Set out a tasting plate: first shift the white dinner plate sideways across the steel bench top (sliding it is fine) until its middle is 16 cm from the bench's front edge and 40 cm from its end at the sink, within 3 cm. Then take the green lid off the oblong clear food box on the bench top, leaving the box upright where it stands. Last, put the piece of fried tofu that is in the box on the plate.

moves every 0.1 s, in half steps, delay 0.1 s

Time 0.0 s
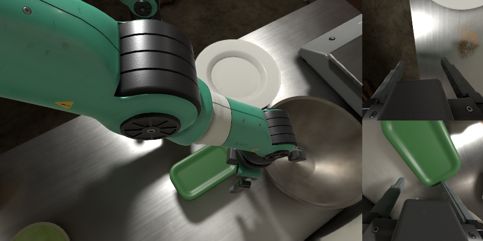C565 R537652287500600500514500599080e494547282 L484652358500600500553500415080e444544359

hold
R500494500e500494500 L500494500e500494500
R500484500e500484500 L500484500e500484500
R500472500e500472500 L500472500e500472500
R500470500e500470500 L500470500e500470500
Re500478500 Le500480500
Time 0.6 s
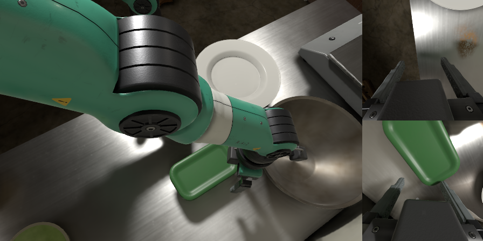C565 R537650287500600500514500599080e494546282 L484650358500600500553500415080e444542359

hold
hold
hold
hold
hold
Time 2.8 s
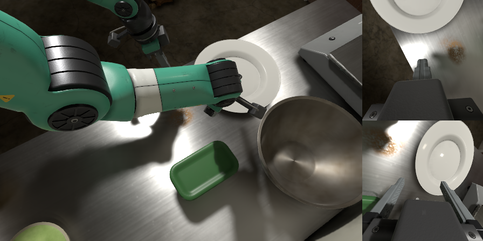C565 R531645334521589540560456567080e468561288 L496650359534594499517493402000e424558360

R425504515533534524500 L522486499508528481500
R423504509533534524500 L522486497508528481500
R420504505531534526500 L520486498508526481500
R420504502531534526500 L518486498508524481500
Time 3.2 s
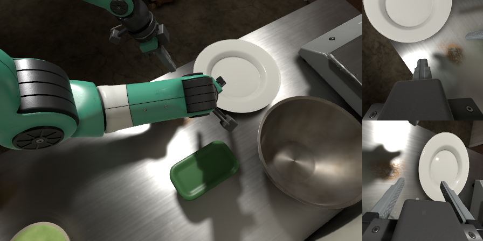C565 R520645336519584551576454546080e458566284 L499648359543590496501495400000e421560360

R419502500531532526500 L516488498506522485500
R417502496530532529500 L510492499505516489500
R417500494530532529500 L508494499503510494500
R416500492530532529500 L504498500502506496500
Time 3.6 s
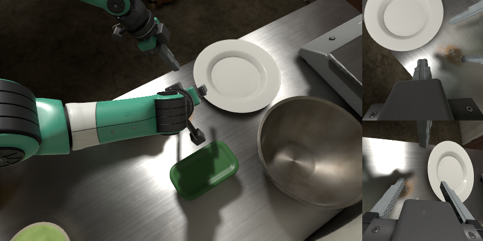C565 R507646336518577561588460525080e447568279 L502646358550586494489499401000e418561361

R414500492530532529500
R414498492530532529500
R414498490530532531500
R414498488528532531500
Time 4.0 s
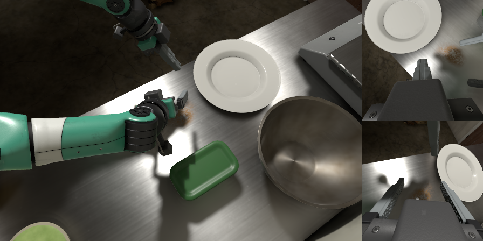C565 R495646335518570569596472503080e436569275 L502646358552585493486500401000e418561361

R416500488528532531500
R420498489526532529500
R428496490523528527500
R446496490518522520500
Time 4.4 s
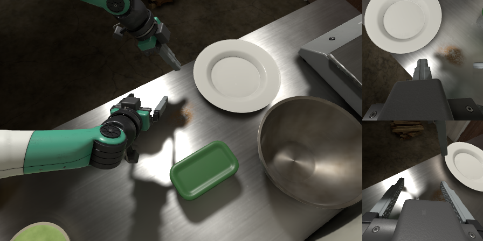C565 R482646334520562576598489484080e425568272 L502646358552585493486500401000e418561361

R465496494512514515500
R481498496507508507500
hold
hold
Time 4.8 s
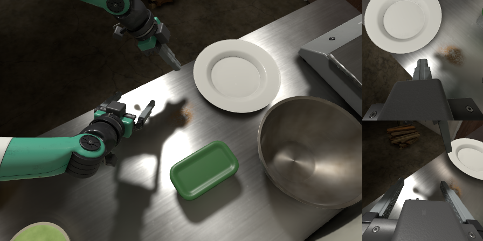C565 R475645333522558579596499473080e420567270 L502646358552585493486500401000e418561361

hold
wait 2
L498500502 B500500499
L497500504500498500500 B501500498
L495500507 B501499496
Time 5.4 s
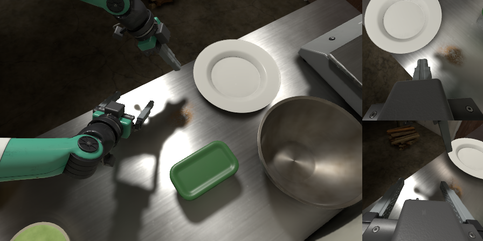C565 R474645332522557579596500473080e419567270 L502646358552585493486500401000e418561361

L493498509500496500500 B501499495
L491500509 B501499493
L487500512500496500500 B502499492
L488500514500496500500 B502499491
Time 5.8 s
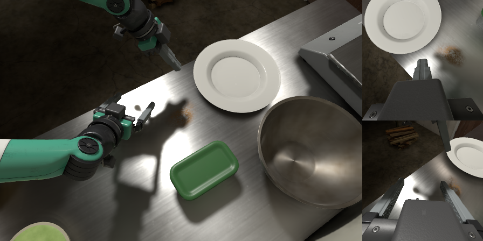C565 R475645332523557578596500471080e419567270 L502646358552585493486500401000e418562361

L486500516500494500500 B503498490
L482500518500494500500 B503498489
L482500520500494500500 B503498488
L479500523500494500500 B503498486
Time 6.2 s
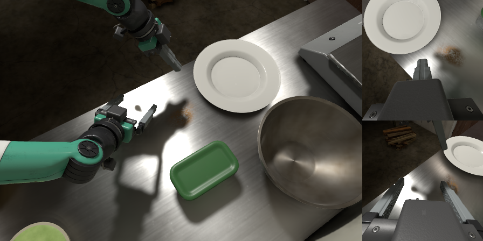C565 R477645330526557578595500469080e419567270 L503646357552585493486500401000e417563361

L477500525500492500500 B504498485
L477500527500492500500 B504497484
L473500529500490500500 B504497484
L473500529500490500500 B504497482
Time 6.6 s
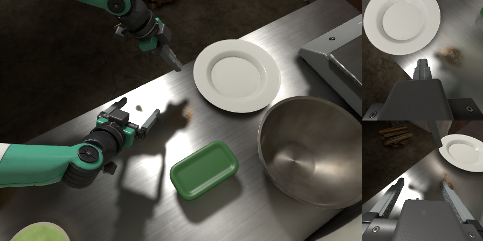C565 R479645327529557577594500465080e419567270 L503646357552585492485500401000e417565362

L470500532500490500500 B504497481
L470500532500490500500 B505497480
L468500534500490500500 B505497480
L468500536500488500500 B505497479
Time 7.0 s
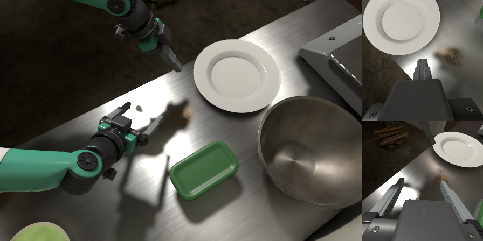C565 R481645323533557575592500460080e418567269 L503646357551585492485500401000e416566363

L466500536500488500500 B505496478
L464500538500488500500 B506496477
L464500538500488500500 B506496477
L463500541502486500500 B506496476
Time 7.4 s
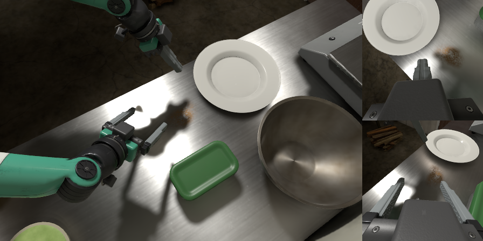C565 R484645318538557573589500454080e418567269 L503645357551585492485500401000e416568363

L461502541500486500500 B506496476
L461500541500486500500 B506496475
L461500543500486500500 B506496475
L459500543500486500500 B506496475
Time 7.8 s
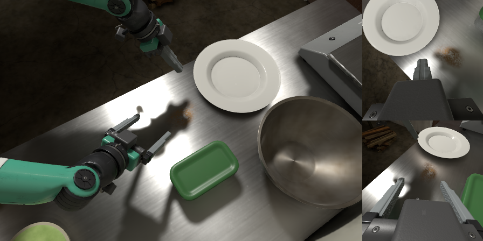C565 R487645313543557570585500448080e418567268 L503646357552585492485500401000e416569364

L459500543500486500500 B506496475
L459500545500486500500 B506496474
L459500543502486500500 B506496474
L459500545502486500500 B506496474
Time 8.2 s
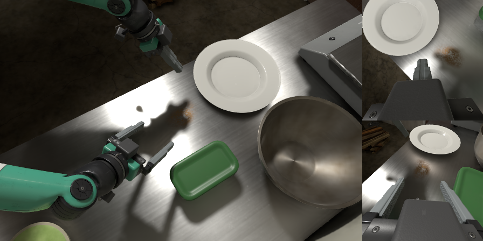C565 R490645307548557566581500442080e417567268 L503646356551585492485499401000e415569364

L459500545500486500500 B506496474
L459500545500486500500 B506495474
L459500543500486500500 B506495474
L461500543500486500500 B506496475
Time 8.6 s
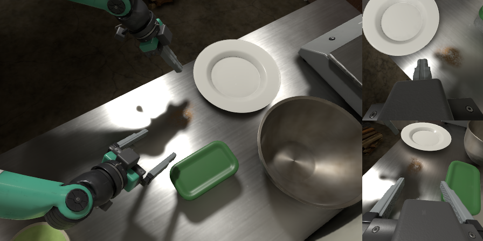C565 R492645301553557563576500436080e416567267 L503645357551585492484500401000e415569363

L461500543500486500500 B506496475
L461500543500486500500 B506496475
L461500541500486500500 B506496476
L461502543502488500500 B506496476
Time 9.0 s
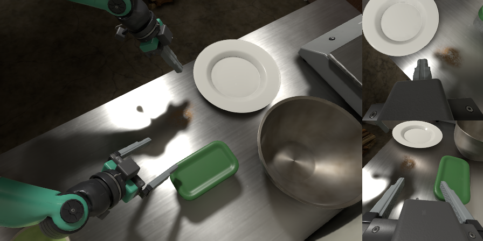C565 R493645295557557558571500430080e415567267 L503645356551585491484499401000e416568362

L463502541502488500500 B506496477
L464500538500488500500 B506497477
L464500538500488500500 B505497478
L466500538500488500500 B505497479
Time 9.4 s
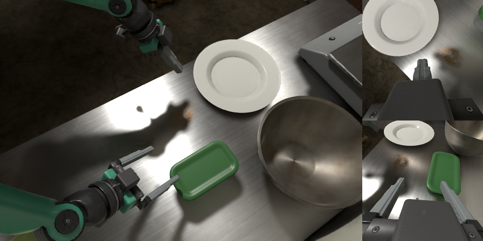C565 R495645289561557554567500425080e415567266 L503646356551585492484500401000e416567360

L466500536500488500500 B505496480
L470500536500488500500 B505496480
L470500534500488500500 B504497481
L472500532502490500500 B504497482
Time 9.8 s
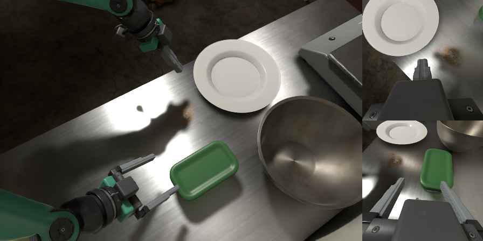C565 R495645284564557551562500421080e414567266 L503646356551585491484500401000e417566357

L472500532502490500500 B504498483
L473500527500492500500 B504498484
L475500527500492500500 B504498485
L477500525500492500500 B503497486
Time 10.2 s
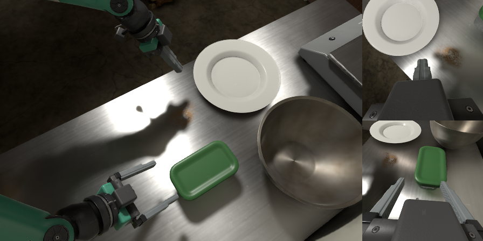C565 R495645280567557547558500418080e414567266 L503645357552585492484500401000e417565354

L481500522500492500500 B503498488
L480500520 B503498489
L484500520500494500500 B503498490
L486500516 B502498491
